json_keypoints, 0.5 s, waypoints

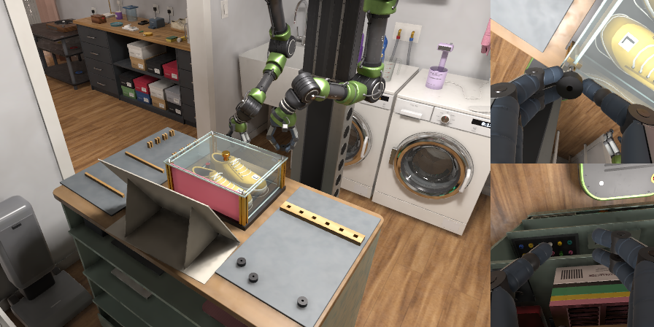R 186 -284 827, 0 0 -100, 0 100 0, 42, tips 0 -30 145, 12 29 147, -12 29 147. L 398 78 1057, -2 3 -100, 50 -87 -4, 18, tips 0 17 144, 12 -18 146, -12 -18 146. Base. Camera 1413 647 1748, -68 -49 -55, -59 81 0
{"right": {"points": [185.8, -283.9, 947.5, 186.2, -314.9, 827.5, 186.1, -253.2, 827.4], "thumb": [0.0, -30.1, 145.2], "index": [11.5, 28.8, 146.9], "middle": [-11.5, 28.7, 146.6]}, "left": {"points": [400.6, 74.2, 1176.6, 407.7, 61.4, 1056.0, 388.9, 94.2, 1057.3], "thumb": [0.0, 17.3, 144.4], "index": [11.5, -17.5, 145.9], "middle": [-11.5, -17.8, 146.0]}, "base": [0.0, 0.0, 0.000]}

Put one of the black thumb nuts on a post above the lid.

{"right": {"points": [185.7, -284.0, 947.5, 186.1, -315.0, 827.5, 186.0, -253.2, 827.5], "thumb": [0.0, -29.5, 146.0], "index": [11.5, 28.9, 146.8], "middle": [-11.5, 28.8, 146.5]}, "left": {"points": [401.8, 74.4, 1162.2, 405.2, 68.0, 1041.9, 393.8, 87.9, 1042.7], "thumb": [0.0, 8.9, 141.5], "index": [11.5, -10.8, 144.0], "middle": [-11.5, -11.3, 144.1]}}
